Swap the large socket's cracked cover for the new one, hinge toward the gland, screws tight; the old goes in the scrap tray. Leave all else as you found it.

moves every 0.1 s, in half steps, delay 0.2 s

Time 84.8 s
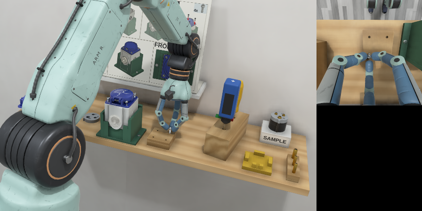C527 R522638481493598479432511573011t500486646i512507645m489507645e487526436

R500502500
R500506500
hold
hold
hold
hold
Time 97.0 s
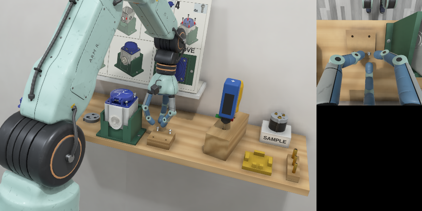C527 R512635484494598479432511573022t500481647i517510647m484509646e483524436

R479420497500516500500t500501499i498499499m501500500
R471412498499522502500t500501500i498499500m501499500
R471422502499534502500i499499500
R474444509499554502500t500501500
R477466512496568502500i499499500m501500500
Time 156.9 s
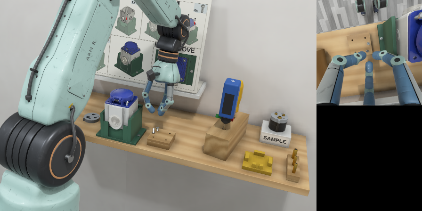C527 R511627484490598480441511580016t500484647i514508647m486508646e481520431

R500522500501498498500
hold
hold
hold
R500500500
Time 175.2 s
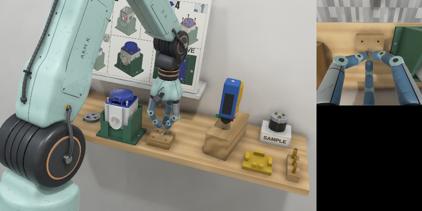C527 R516633478500600500432500574011t500486647i512507647m488507647e479515423

hold
B496500500
B487500500
B474500500
B460500500
B449500501
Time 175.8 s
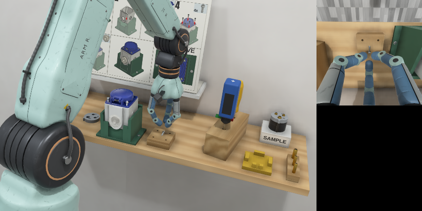C527 R516633477500600500432500574011t500486647i512507647m488507647e478515421

B442500501
B439500500
B438500500
B443500500
B449500501
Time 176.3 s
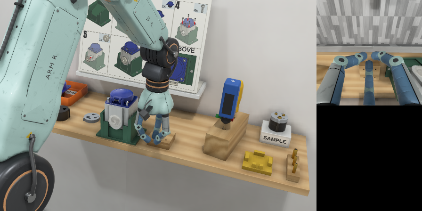C527 R508632451500600500432500574011t500486647i512507647m488507647e470515395

B459500501
R501502505 B470500500
B484500500
hold
hold
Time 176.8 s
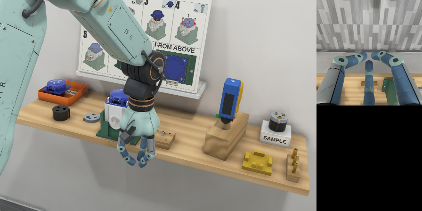C527 R500632426500600501432499574011t500486647i512507647m488507647e463515371

hold
hold
hold
hold
hold
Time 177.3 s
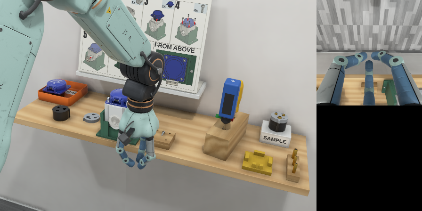C527 R499632426500600500432500573011t500486647i512507647m488507647e462515370

Rt500496502i503502501m497502501
Rt500480506i517510505m483510505
Rt500458506i538522505m462522505
Rt500446501i551530500m449530500
Rt500452495i544526495m456526495
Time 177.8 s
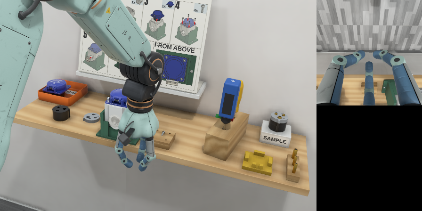C527 R499632426500600500432500573031t500475651i520511650m480511650e462515370

Rt500470493
Rt500484495
hold
Ri502501499m498501499
hold
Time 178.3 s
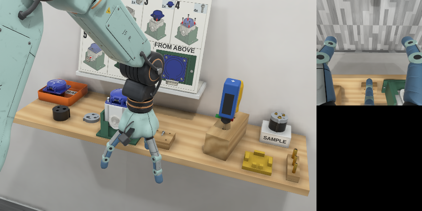C527 R499632426500600500432500573142t500418647i570540647m430540647e462515370

R502500508t500514501i490494500m510494500
R507500525t500514500m510494500
R517498551t500512500i490494500m509495500
R527498578t500507499i491495499m508495499
R530498596t500506500i491495500m509495500
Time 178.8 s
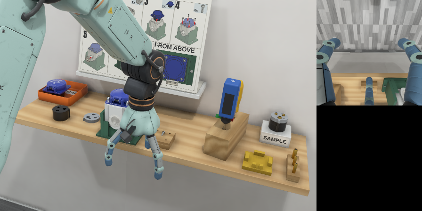C527 R500632429500600500432500573126t500429647i561535647m439535647e463516371

R534498602t500506500i490494500m509495500
R533498604t500506500i490494500m510494500
R534498605t500507500i490494500m509495500
R534498602501502498500t500508500i490494500m509495500
R531500598t500508500i490494497m510494499
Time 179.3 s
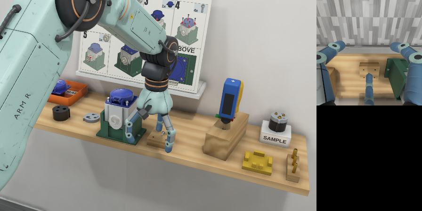C527 R509631456499600499432500574100t500438647i548528647m451528647e470528386

R527510585t500508500i490494494m510494496
R521524560t500508500i490494490m510494492
R514530540t500508500i489494489m512493487
R509532528t500511494i490494491m510494489
R504524516t500512491i491495495m509495493
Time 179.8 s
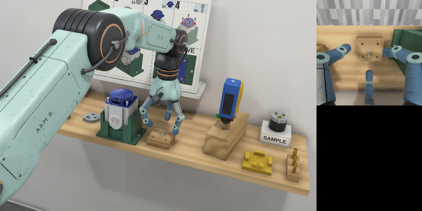C527 R516634477500600499433501574068t500450647i532518639m466519642e476550402

R503512506t500512489i492495498m509495498
Rt500513491i493496500m510494500
R500500500t500510494m505497500
Rt500507497i496498500m505497500
Rt500505499i497498500
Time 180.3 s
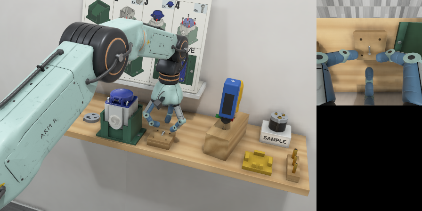C527 R517638480500600500433500574034t500469635i520511633m481511633e478557405

Rt500504500
R502500501t500505500
Rt500503499i498499499m502499499
Rt500506498i493496496m507496496
Rt500502499i498499498m502499498
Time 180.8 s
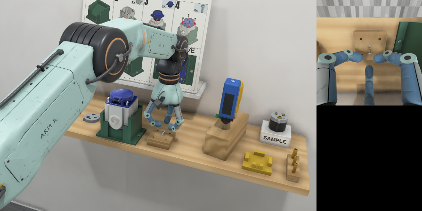C527 R517638480500600500433500574023t500477633i516509633m484509633e478557405

Rt500505498i494497496m506497496
Rt500501501i503502502m496502502
R500508500
R498518499
R497522501
R499518502
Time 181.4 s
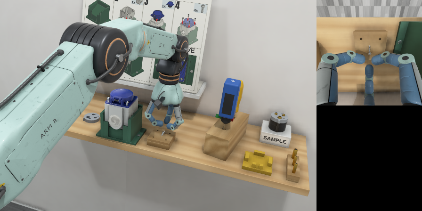C527 R517638480500600500433500574016t500482632i513508631m486508631e478557405

R500514500
R500512500
R500506500
hold
hold
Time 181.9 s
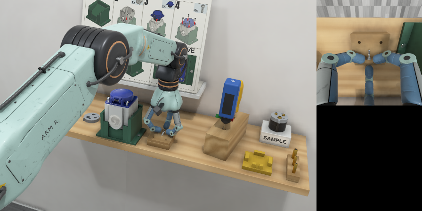C527 R517643480500600500433500574020t500482632i515509632m484509632e478559406

Rt500505500i496498500m504498500
hold
Rt500505500i496498500m504498500
Rt500504500i496497500m504498500
Rt500504500m504498500
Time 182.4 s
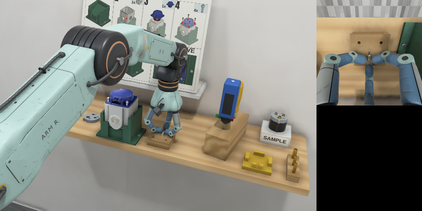C527 R517643480500600500433500574012t500486632i512507632m487507633e478559406

Rt500500499i498499499m502499499
Rt500500499
Ri499499498
Rt500503499i498498499m502499499
hold
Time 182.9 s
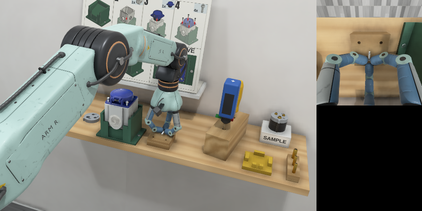C527 R517643480500600500433500574007t500487632i510506632m491506632e478559406

hold
Rt500502499
Ri498497498
hold
hold
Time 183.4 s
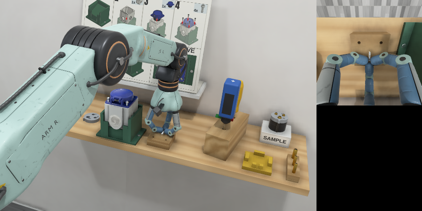C527 R517643480500600500433500574005t500488633i509507633m492505631e478559406

R500498500
R500494500
R500490500
R500486500
R500484500
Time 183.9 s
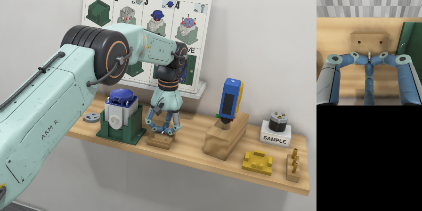C527 R517643480500600500433500574005t500488633i509506633m492505631e478559406

R500484500
R500486500
R500488500
R500492500
hold
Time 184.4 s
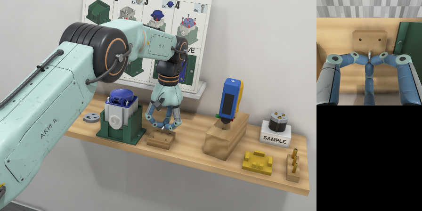C527 R517639480500600500433500574005t500488633i509506633m492504631e478557405

R500500500
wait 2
R502500501504504500500
R503500499508508498500
R505498499512514495500
R507496500516518493500
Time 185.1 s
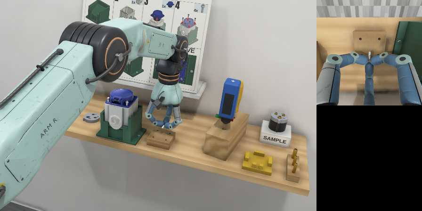C527 R517638480500600501434499575005t500488633i509506633m492504631e478556404

R509498501518522492500
R510498499519524490500
R512500500520526489500
R511500501521526487500
R511500501520526486500
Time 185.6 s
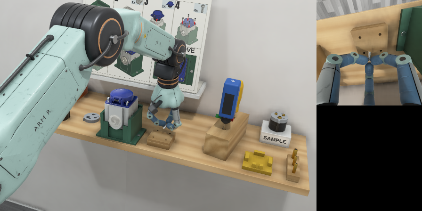C527 R519638481508599515447491585005t500488633i509506633m493504631e476546399

R512500500518524485500
R511500501516524484500
R509500501516524484500
R506502501515518486500
R508500502513512485500
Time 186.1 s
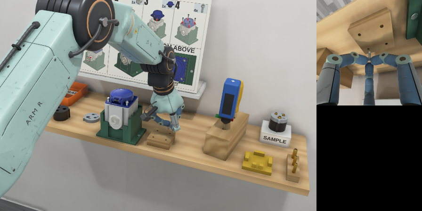C527 R523637482525592528467481592005t500488633i509506633m493504631e472539396

R508500502511506485500
R505502503511502488500
R503502502511502488500
R503500502509500489500
R502500501508500491500
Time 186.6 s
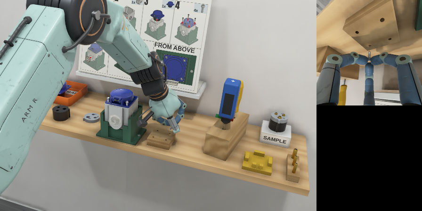C527 R525637482540584536473473592005t500488633i509506633m493504631e469536395

R503498499508500491500
R501498498508500491500
R498498499507500492500
R498500499507500492500
R498500499507500492500
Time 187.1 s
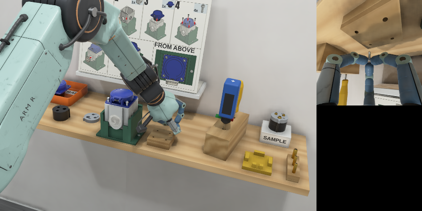C527 R526637483547577543470468590005t500488633i509506633m493504631e468535394

R498500499507500492500
R498500499506500494500
R500498500506500494500
R500498500507500492500
R498500499507500492500
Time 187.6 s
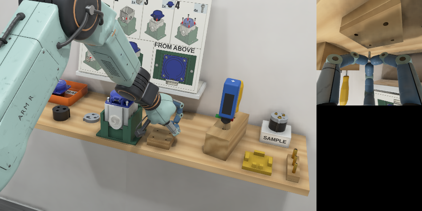C527 R525637483552571547468465588005t500488633i509506633m493504631e467534394

R498500499507502492500
R498498499506502494500
R498498499506500494500
hold
hold
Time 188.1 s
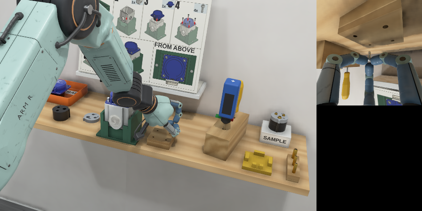C527 R525636482556565551466462586005t500488633i509506633m493504631e466534394

hold
R498506499
R494510499
R494512499
R497512498
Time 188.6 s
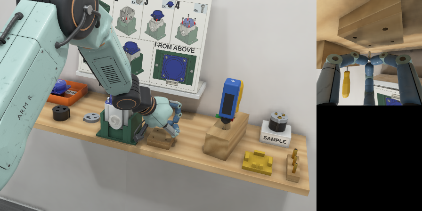C527 R525637482557563552466461585005t500488633i509506633m493504631e466534394

hold
R500502500
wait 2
R500502500
R500504500
hold
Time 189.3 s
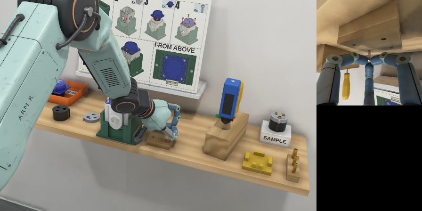C527 R524639482557563552466461585005t500488633i509506633m493504631e466535395

hold
hold
hold
R501500498
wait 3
R500502500
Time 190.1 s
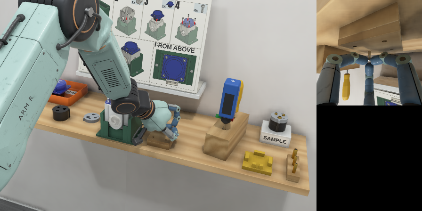C527 R524639482557563552465461585005t500488633i509506633m493504631e466536395

hold
R500502500
hold
hold
R501500503
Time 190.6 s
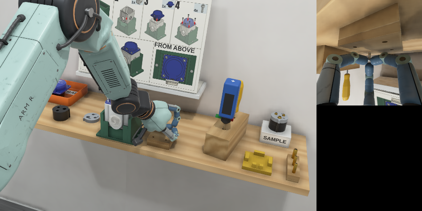C527 R524640482557563552466461585005t500488632i509506632m493504631e466536395

hold
R502502501
hold
hold
hold
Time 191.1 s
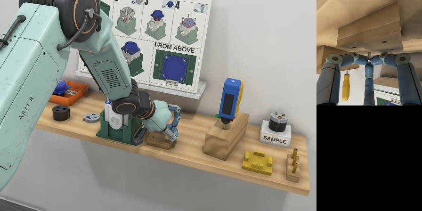C527 R524640482557563552466461585005t500488633i509506632m493504631e466536396

hold
R498500499
R497498498
hold
R498498499
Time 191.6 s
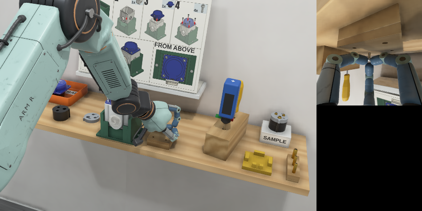C527 R524640482557564552466461585005t500488633i509506632m493504631e466536396

R497498498
hold
R497500498
hold
hold
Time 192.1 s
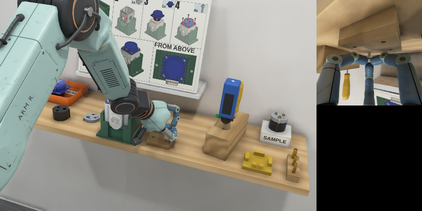C527 R524640482557563552466461585005t500488633i509506632m493504631e466535395

hold
hold
R499500497
R498500496
R496500495
R495502497
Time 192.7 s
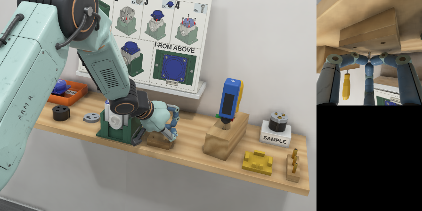C527 R523640481557563552466461585005t500488633i509507632m493504631e466535395

R497502498
hold
R499500497
hold
R498500499
